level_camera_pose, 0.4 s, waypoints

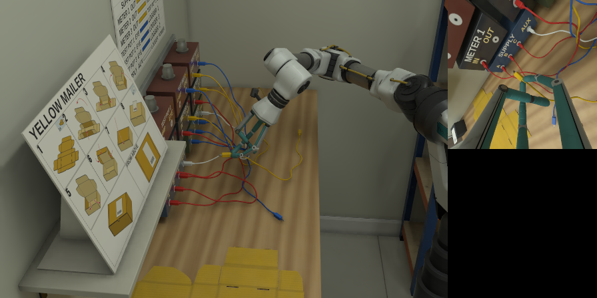R -3 865 1352, -61 79 -3, 79 61 3, 34, tips 0 53 154, 7 5 199, -7 5 199. Base. Camera 1038, -2 53 85, 100 3 0
R499716588439579497579561503034t500500500i500500500m500500500 B500500500

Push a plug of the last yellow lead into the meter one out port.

R477718594439579509578561490036i484498494m517497493
